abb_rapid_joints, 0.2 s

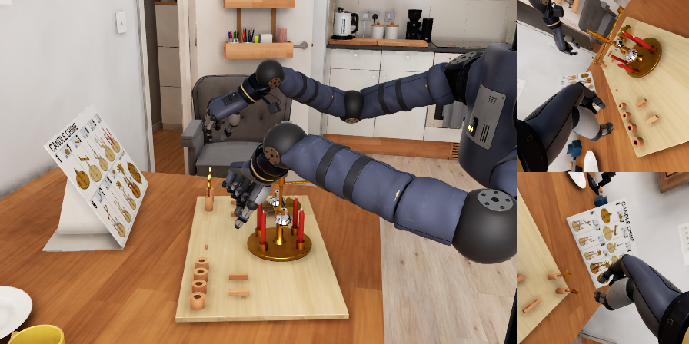R joints 63 33 -46 85 31 -76 1, 706 -258 218, 25 -40 -88, 91 41 7, 8, tips 15 31 124, 16 63 125, 7 44 75, -10 40 66, -21 39 60. L joints 69 46 -64 90 91 -55 -57, 626 160 185, 43 -2 -90, -9 99 -7, 19, tips 15 -23 125, 15 -70 126, 7 -43 74, -10 -40 66, -21 -39 60. Torso joints 642. Base. Camera 582 1019 592, 1 -94 -35, -100 -1 1
T_ROB_R: MoveAbsJ [62.7,33.4,-46.0,85.2,31.4,-76.3,0.9], vmax, fine, tool0;
T_ROB_R: g_MoveTo 7.8;
T_ROB_R: Set_thumb [15.1,30.9,124.0];
T_ROB_R: Set_index [15.8,63.4,125.1];
T_ROB_R: Set_middle [6.5,44.0,74.6];
T_ROB_R: Set_ring [-9.9,40.4,65.9];
T_ROB_R: Set_little [-21.5,39.1,59.7];
T_ROB_L: MoveAbsJ [68.8,46.2,-64.4,90.4,91.1,-54.9,-57.0], vmax, fine, tool0;
T_ROB_L: g_MoveTo 18.7;
T_ROB_L: Set_thumb [14.8,-23.2,124.5];
T_ROB_L: Set_index [14.8,-70.4,126.0];
T_ROB_L: Set_middle [6.6,-43.4,74.4];
T_ROB_L: Set_ring [-9.7,-40.1,66.1];
T_ROB_L: Set_little [-21.2,-38.6,59.5];
Set_torso [642.0];
Set_base [0.0,0.0,0.0];

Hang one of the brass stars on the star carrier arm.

T_ROB_R: MoveAbsJ [62.0,30.7,-47.1,78.8,23.8,-75.9,7.7], vmax, fine, tool0;
T_ROB_R: g_MoveTo 8.1;
T_ROB_R: Set_thumb [15.1,30.7,124.1];
T_ROB_R: Set_index [15.6,63.6,125.1];
T_ROB_R: Set_middle [6.5,44.0,74.7];
T_ROB_R: Set_ring [-10.0,40.3,66.2];
T_ROB_R: Set_little [-21.2,39.0,60.0];
T_ROB_L: Set_thumb [14.9,-23.0,124.6];
T_ROB_L: Set_index [14.7,-70.4,125.9];
T_ROB_L: Set_middle [6.4,-43.5,74.1];
T_ROB_L: Set_ring [-9.7,-40.0,66.1];
T_ROB_L: Set_little [-20.7,-38.7,59.3];
